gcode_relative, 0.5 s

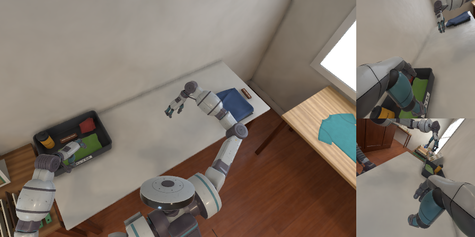R 703 -405 159, 0 7 -100, 4 100 7, 54, tips 22 21 153, 30 95 155, 5 95 154. L 686 296 262, 9 -10 -99, -65 75 -13, 94, tips 21 -1 154, 30 -115 155, 6 -115 155. Base. Camera -33 187 1546, 41 -36 -84, -55 -83 8

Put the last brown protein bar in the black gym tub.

T2 G91 G1 X0.0 Y0.0 Z0.0 A0.0 B0.0 C0.0 S94.4
M100 (base) -7.6 -81.0 0.0
